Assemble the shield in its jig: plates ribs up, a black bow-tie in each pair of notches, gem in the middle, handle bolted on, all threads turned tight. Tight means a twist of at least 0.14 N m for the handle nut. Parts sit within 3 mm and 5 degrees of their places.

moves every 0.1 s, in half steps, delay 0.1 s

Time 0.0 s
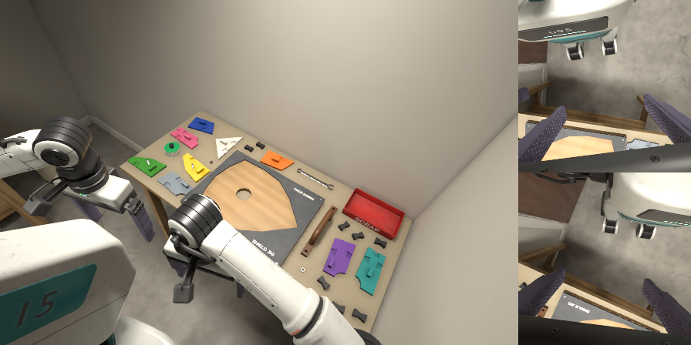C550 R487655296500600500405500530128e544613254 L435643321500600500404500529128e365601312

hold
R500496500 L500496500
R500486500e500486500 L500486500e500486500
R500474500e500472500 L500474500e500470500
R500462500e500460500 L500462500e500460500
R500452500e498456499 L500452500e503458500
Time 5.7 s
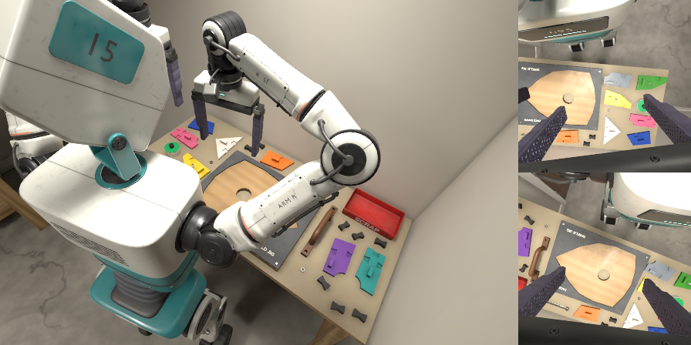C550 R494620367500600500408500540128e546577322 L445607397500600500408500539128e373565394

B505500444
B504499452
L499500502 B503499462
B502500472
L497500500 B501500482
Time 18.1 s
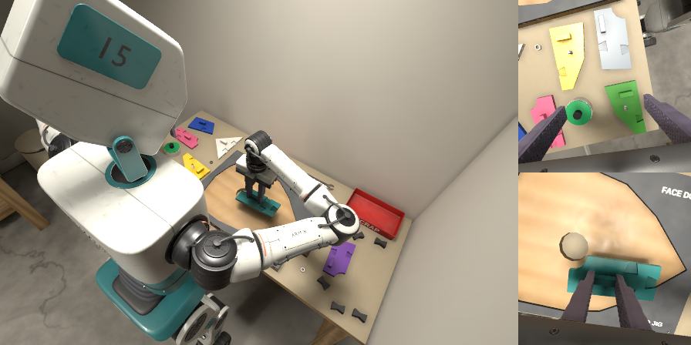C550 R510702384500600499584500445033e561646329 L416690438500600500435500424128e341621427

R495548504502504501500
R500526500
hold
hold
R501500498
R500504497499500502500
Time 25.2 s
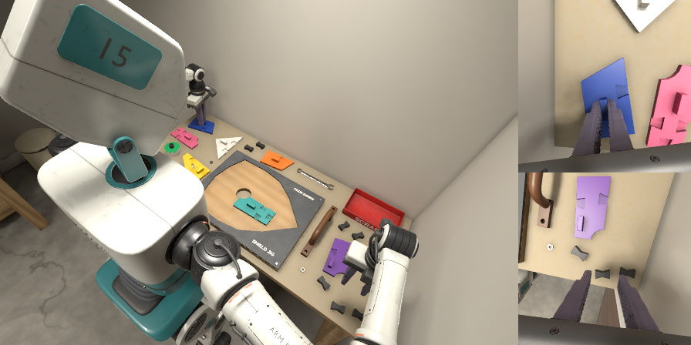C550 R580690307500600500586500449044e542627242 L446717505500600500463500407011e403633446

L515434434499554502500e441440499
L521454401499578502500e438446496
L527482380497594500500e446464495
L527498373497602500500e459474494
L527500373497604500500
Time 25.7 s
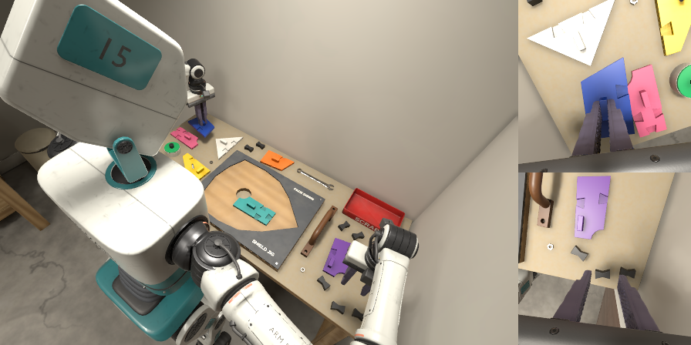C550 R580690306500600500586500449044e542627242 L451704486500600501419500441011e389620446

L527500370497604500500
L530500370497602500500
L529502372497602500500e511488498
L529502372497604500500
L529500372498604499500
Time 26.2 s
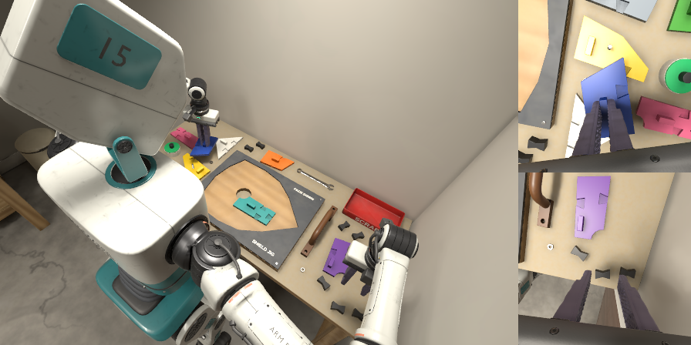C550 R580690307500600500586500449044e542626242 L458704451500600501406500534011e386617445

L529500372500602500500
L527500373499602502500e560492497
L529500374499602502500e570488493
L530500373497602500500e578494489
L527502373497602500500e588502483
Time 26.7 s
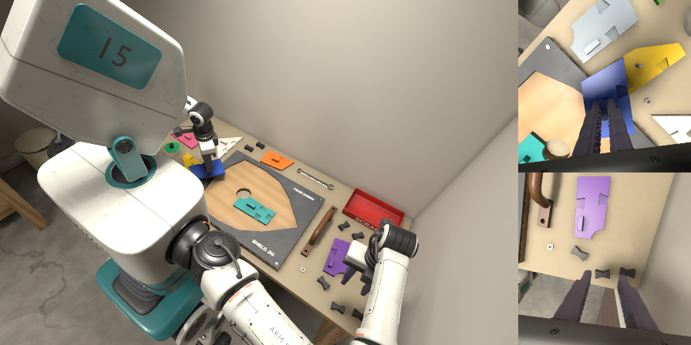C550 R580690307500600499586500449044e542627242 L466704417500600501475499597011e400614444

L525508379497596500500e592506477
L525516394498586499500e588512473
L517526428498560499500e563518479
L508534463498530499500
L502522487498510499500
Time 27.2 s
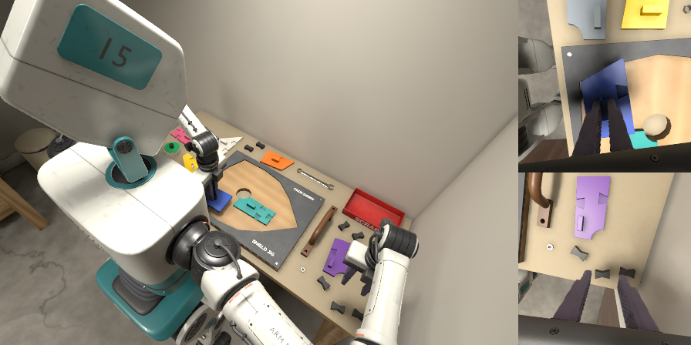C550 R580690306500600500586500449044e542627242 L473708388499600501554500584011e423616438

L500508497
L500500500500500500500
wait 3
L498500499
L498504499
L500510500
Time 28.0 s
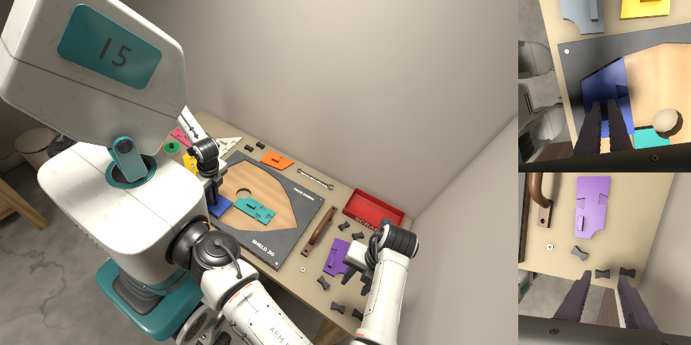C550 R580690307500600500586500449044e542627242 L473711386500600500558500582011e425618438

L500512500
L500510500
L497506498
L496504495
L498504496
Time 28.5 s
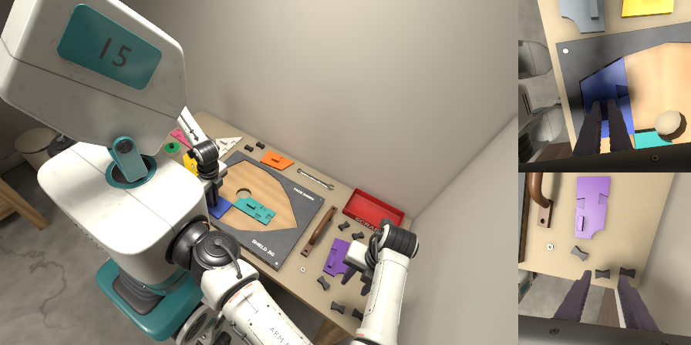C550 R580690307500600500586500449044e542627242 L473713386500600500558500582011e425620438

L498504499
hold
L499502502
hold
hold
L500502500500500500513
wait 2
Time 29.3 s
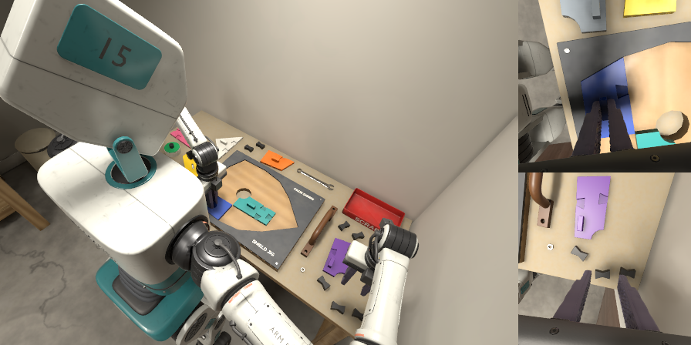C550 R580690307500600500586500449044e542627242 L472714385500600500558500582011e426620438

hold
hold
hold
L500490500
L500472500
L483458512
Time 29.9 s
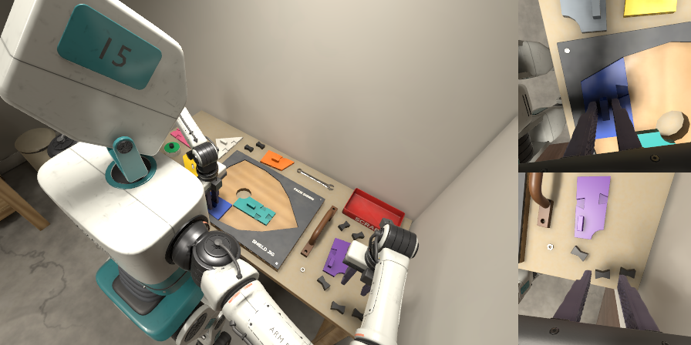C550 R580690307500600500586500449044e542627242 L472714385500600500558500582024e426620438

L455454536500502500500
L430462560500504500504e396472529
L415482571500506500500e373484530
L408498573500506500500e363502523
L409506572500506500500e363512510
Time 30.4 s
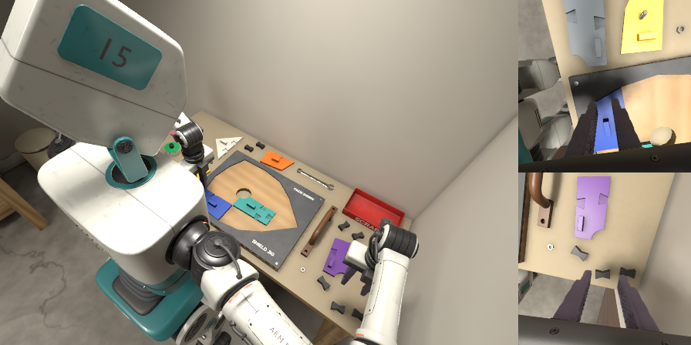C550 R580690307500600500586500449044e542627242 L459704396500600500560500580024e404614443

L426514559500506503500
L454522538500504503500
L477520520
L491510508
hold
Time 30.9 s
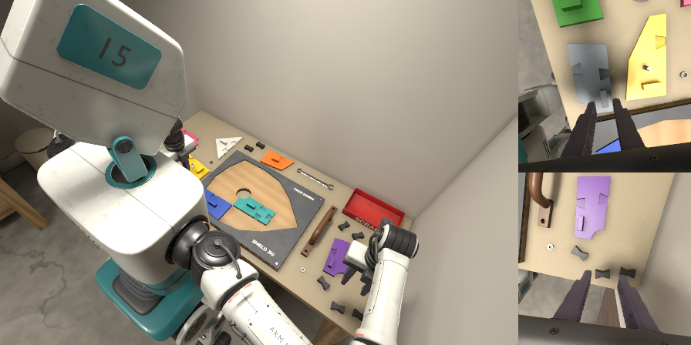C550 R580690307500600500586500449044e542626242 L442708409500600500563500578028e379618444

hold
hold
L500522500
L500544500
L500550500
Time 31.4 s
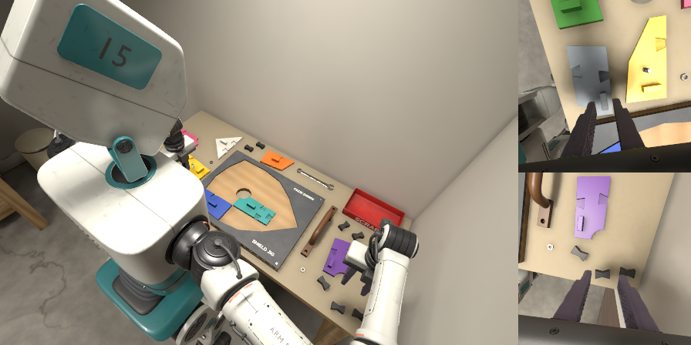C550 R580690306500600500586500449044e542626242 L442710410500600500563500578028e380619445

L500542500
L498524499
hold
L500500500
L500500500500502500472
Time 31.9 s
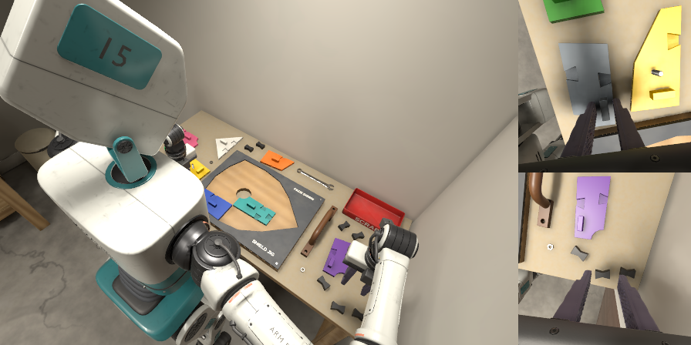C550 R580690307500600500586500449044e542626242 L442718410500600500563500578028e382624446

hold
L500500500
hold
hold
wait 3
L500480500
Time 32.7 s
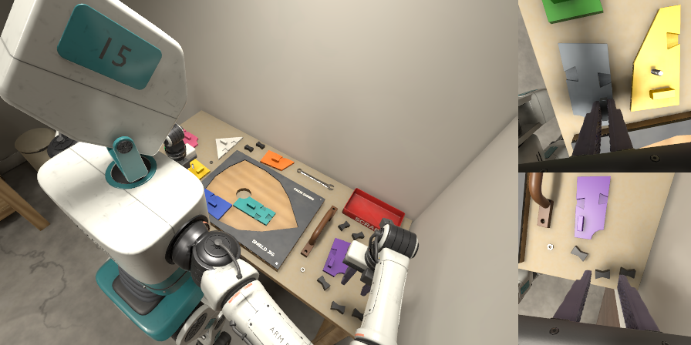C550 R580690307500600500586500449044e542626242 L442719410500600500564500577011e382624446

L504458501e492472497
L526436502500498500500e514458495
L556424505e537456498
L588444509500498500500e574468498
L613474512500496500500e602484497
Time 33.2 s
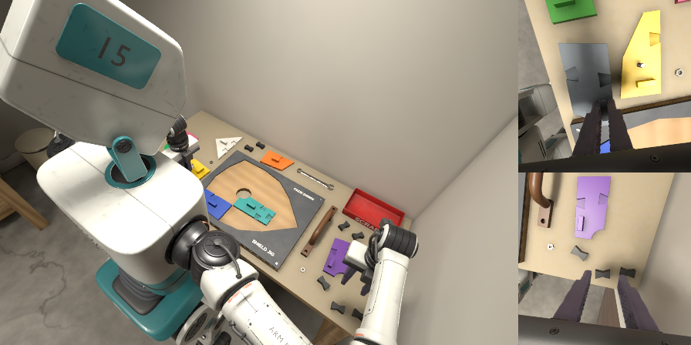C550 R580690306500600500586500449044e542626242 L448706410500600500563500578011e385617445

L624494515500494500500e610498493
L626500515e609506484
L626502515501496498500e603512479
L624502515501496498500e598516473
L614514515501496498500e591522468
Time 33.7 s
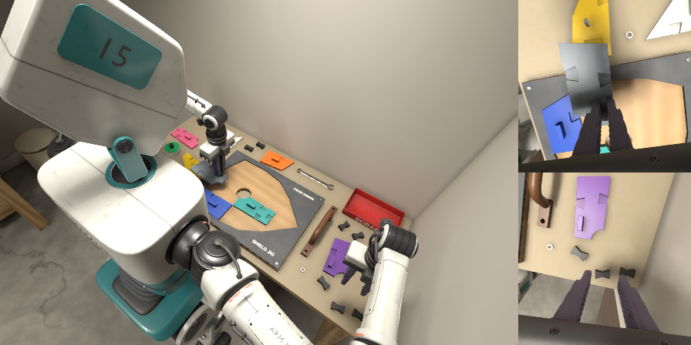C550 R580690307500600500586500449044e542626242 L480703414499600500560501580011e414616442

L599526511501496496500e578528469
L566536509
L530540507
L509526504
hold
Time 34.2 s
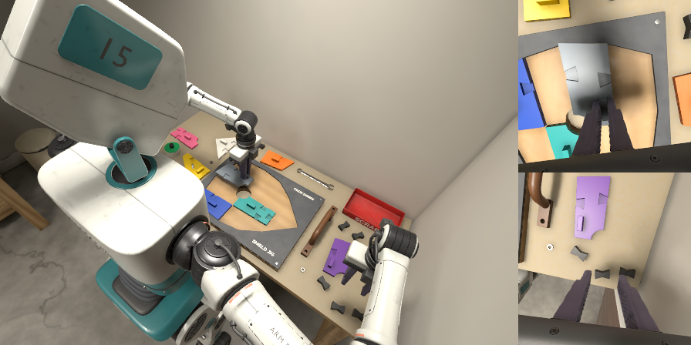C550 R580690307500600500586500449044e542627242 L502709416500600500558500582011e431623435

hold
L499502502
hold
hold
hold
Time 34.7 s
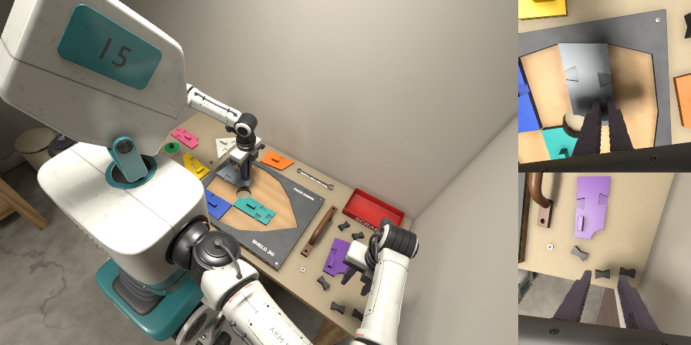C550 R580690307500600500586500449044e542627242 L502711416500600500558500582011e432624435

L499500502
hold
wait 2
L500506500500500503500
L500512500
L498514499
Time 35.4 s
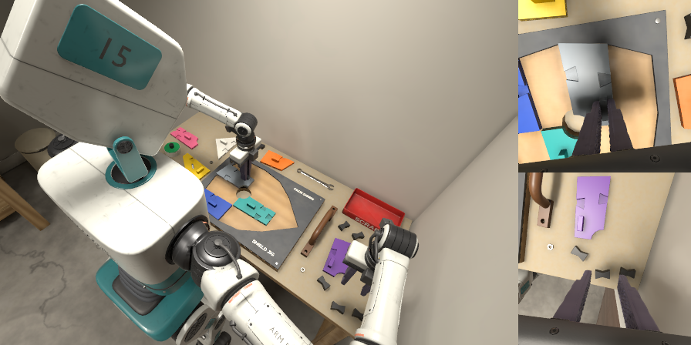C550 R580690307500600500586500449044e542627242 L502711417500600500558500582011e432624435

L500510500
L500506500
L499502502
L499502502
L499504502
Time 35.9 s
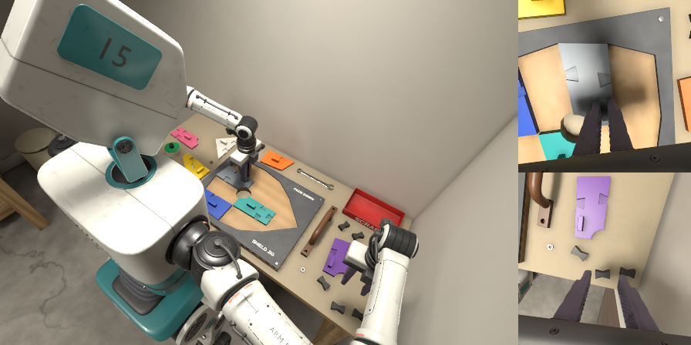C550 R580690307500600500586500449044e542627242 L502714417499600500558500582011e432625435

L499504502500500500500
hold
hold
L499504502500500500513
hold
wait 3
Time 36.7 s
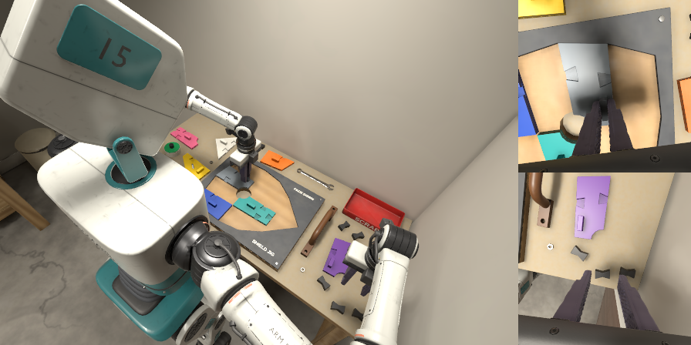C550 R580690306500600500586500449044e542627242 L502714417500600500558500582011e432626435

hold
L500490497
L500472497
L478456503500490500504
L437452511500470500500e442456524
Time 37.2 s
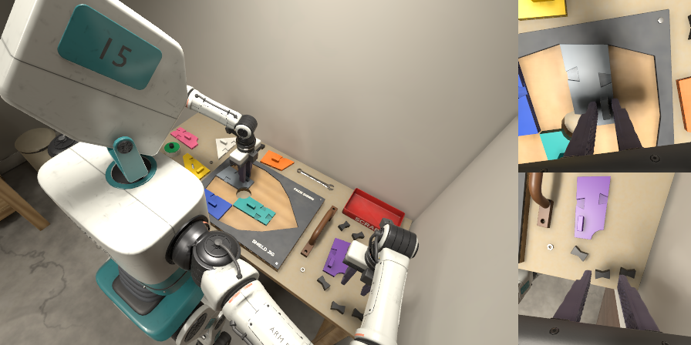C550 R580690307500600500586500449044e542627242 L502712417500600500558500582024e432625435

L401462516500454500500e409456535
L382482517499446502500e394470535
L374498518499442502500e386480529
L371502519499442502500e376488522
L370500517499442502500e372492511
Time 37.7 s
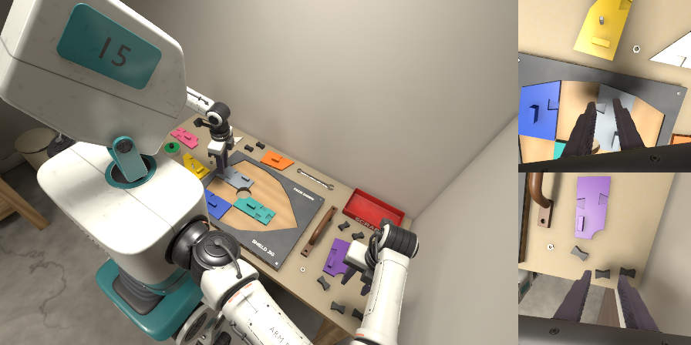C550 R580690307500600500586500449044e542626242 L476704421500600500520500598028e407615443

L370500517499440502500e370498500
L371502519499440502500e367502488
L370502520500440503500e361514476
L368500519500440503500e354528461
L368500519500442503500e352540444
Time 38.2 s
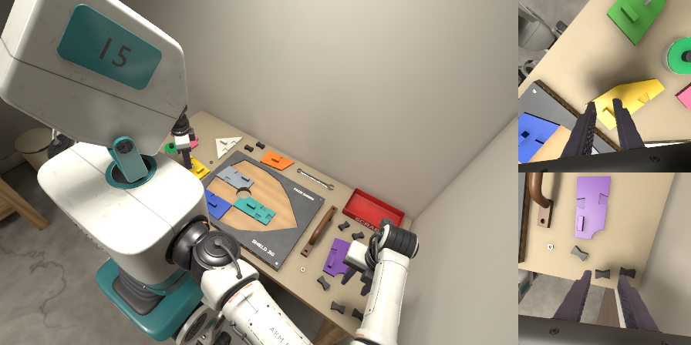C550 R580690307500600500586500449044e542627242 L441704425501600500466500594028e370616442

L372504517499442502500
L378508516499444502500
L399514515500454503500
L433522510499470504500
L464522505499484504500
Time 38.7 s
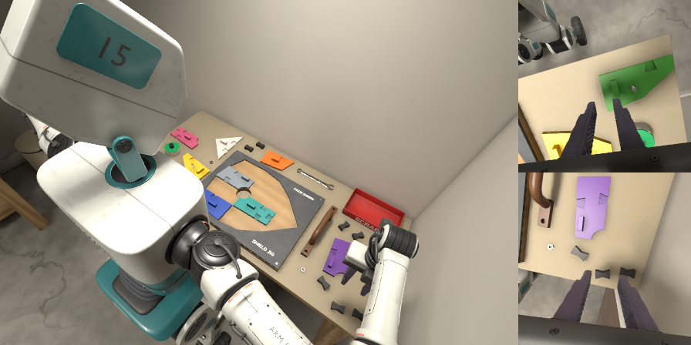C550 R580690306500600500586500449044e542626242 L410705430502600500424501565028e334631421

L485512504
hold
hold
hold
L499522502
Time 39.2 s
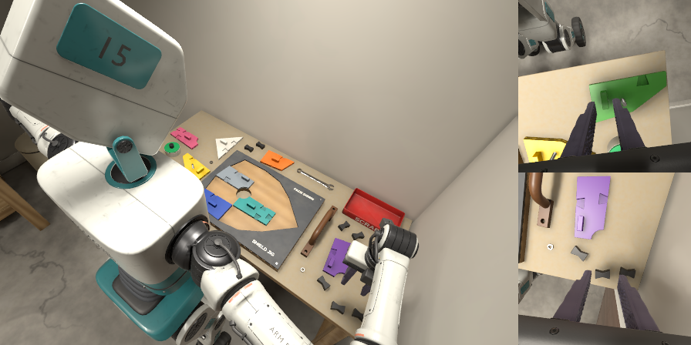C550 R580690306500600500586500449044e542626242 L405708430500600500420500560028e331633417

L499544502
L497548500
L498540499
L498524499
L500508500
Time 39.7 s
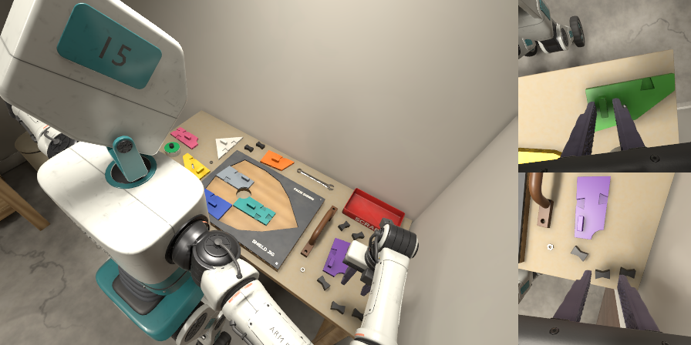C550 R580690307500600500586500449044e542626242 L404717430500600500420500560028e332633419

hold
L500500500500500500472
hold
hold
hold
hold
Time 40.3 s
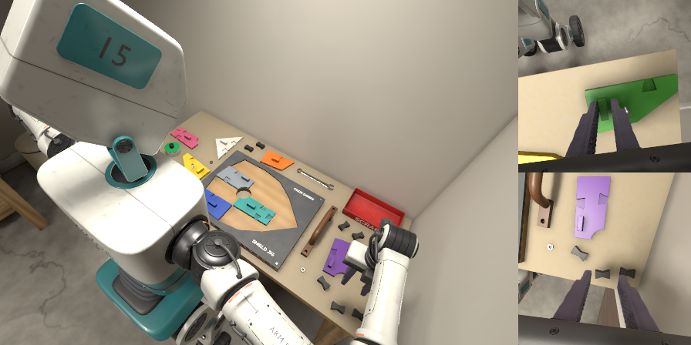C550 R580690307500600500586500449044e542626242 L404719430500600500420500560012e332633419

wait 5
L501498498
hold
hold
hold
L500478500
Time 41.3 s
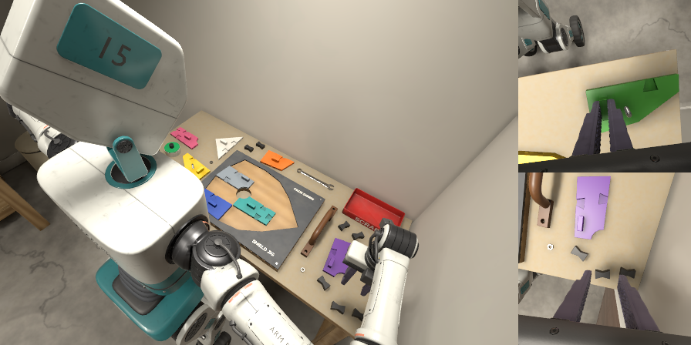C550 R580690307500600500586500449044e542626242 L405718430500600500420500560011e332633419

L504452498500506500500
L528430483500528500500
L555422466500554500500
L582446451502582501500
L597478440500600500500
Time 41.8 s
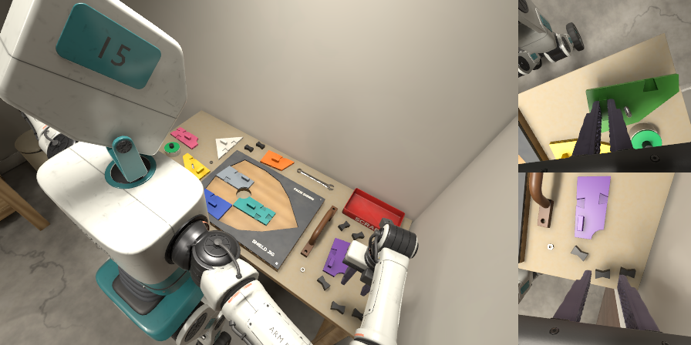C550 R580690307500600500586500449044e542626242 L413703426500600501440499580011e336630423

L605496433497606500500
L606502432498608499500
L607502433498608499500
L607500433498608499500
L607500433498608499500
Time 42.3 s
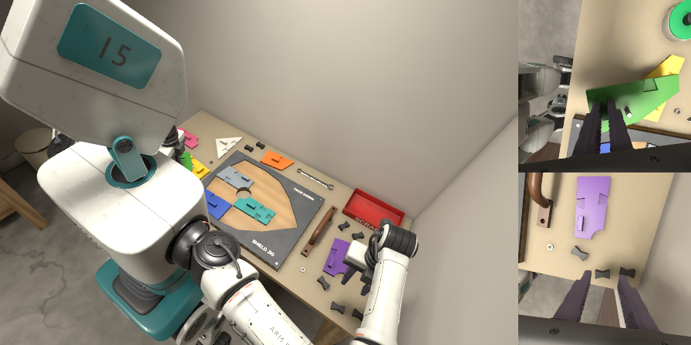C550 R580690307500600499586500449044e542626242 L441702408499600501536500593011e374618443

L609502434497608498500e650494497
L609502434497608498500e640498483
L609500434500608497500e634506471
L609500434500608497500e622510464
L608502436500608497500e615516453
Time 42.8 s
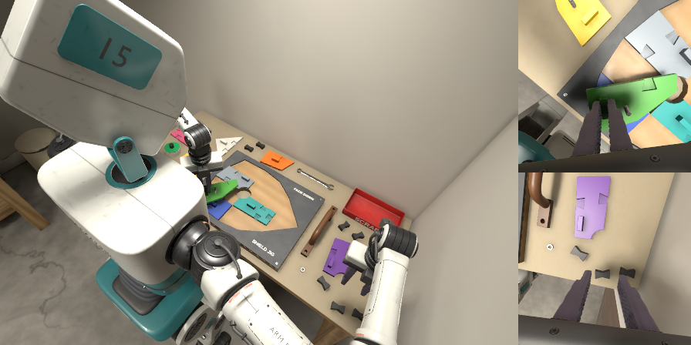C550 R580690307500600499586500449044e542627242 L469702390499600501598501518011e415617441

L601514441498602499500e603526449
L591526448500590497500e583528452
L562538467498560496500
L532542484500530497500
L512528497500510497500
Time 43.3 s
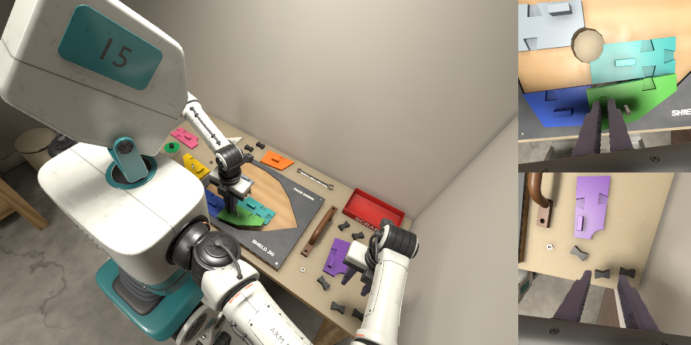C550 R580690306500600500586500449044e542627242 L491708376499600501583501445011e440623429

hold
hold
L500500503500500500500
hold
hold
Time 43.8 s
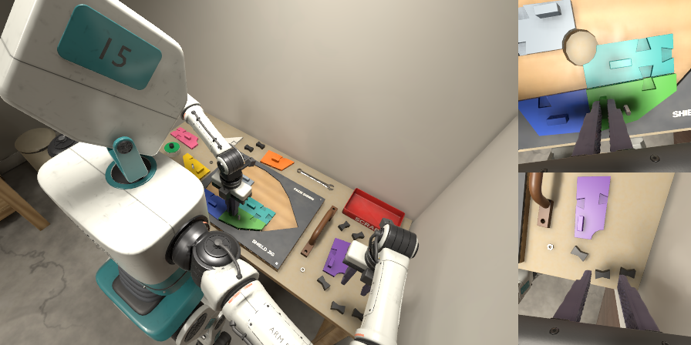C550 R580690307500600500586500449044e542627242 L492710376500600501582500442011e441625428

L502496501
L502492501500502500500
L500498500
L500508500
L500512500
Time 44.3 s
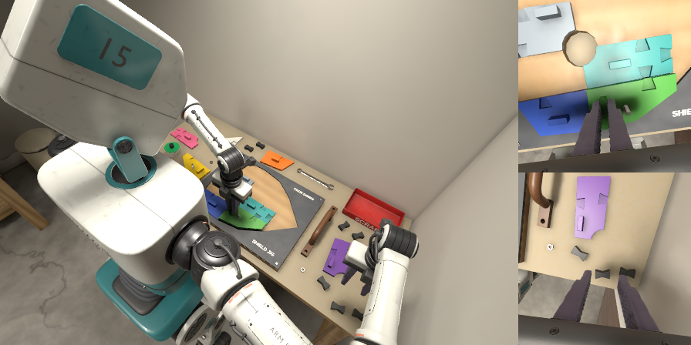C550 R580690307500600500586500449044e542627242 L492710376500600501581501442011e441625428

L500510500
L501506498
L501504498
L501504498
L501506498
